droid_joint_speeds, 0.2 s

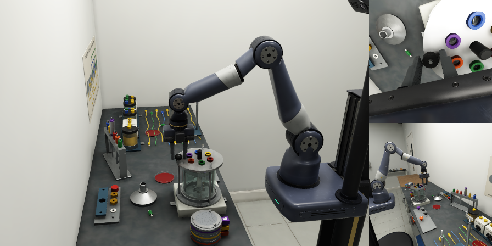R joints 6 33 82 0 65 -97, 525 -50 1066, 0 0 -100, -100 -1 0, 35. Torso joints 582. Base. Camera 673 1135 1713, -13 -91 -39, -99 14 0

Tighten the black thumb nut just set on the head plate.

[-0.01, 0.00, 0.00, 0.00, 0.00, -2.22, 0.69, 0.000, 0.000, 0.000, 0.00]
